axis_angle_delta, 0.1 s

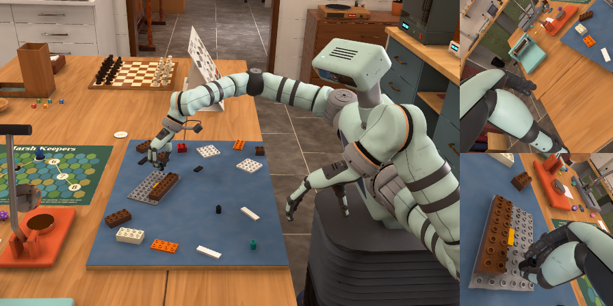R 712 -122 70, 0 0 -100, 80 59 -1, 7, tips 13 29 104, 21 50 105, 5 47 105. L 369 422 303, 0 0 -100, -100 0 0, 81, tips 13 10 103, 18 -89 104, 3 -90 105. Base. Camera 566 1036 775, -5 -87 -50, -100 4 3

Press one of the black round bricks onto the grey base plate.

right position: 0.2 0.0 -1.6; rotation: 0.12 -0.55 0.83 0.6; gripper: 0.0; thumb: 0.1 1.3 -0.5; index: -0.2 -0.8 -0.3; middle: 0.1 -0.6 -0.3
left position: 0.0 0.0 0.0
base: 0.0 0.0 0.0
